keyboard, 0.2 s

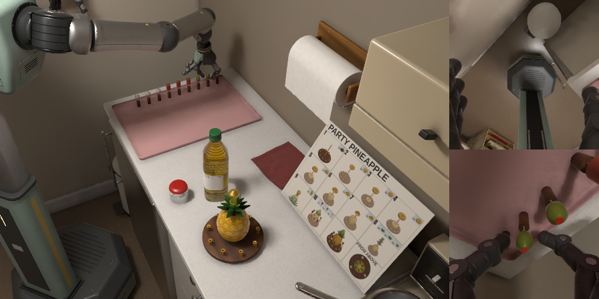R -70 1053 1610, 6 98 19, -95 0 33, 30, tips 0 -25 145, 23 101 130, 0 23 147, -23 103 129. L -634 805 1708, 0 100 0, 93 0 -36, 126, tips 0 76 145, 23 -74 147, 0 -74 147, -23 -74 147. Base. Camera 1113, 0 68 73, 100 0 0

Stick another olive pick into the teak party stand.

R> x8 thumb 0 5 0 middle 0 -6 0
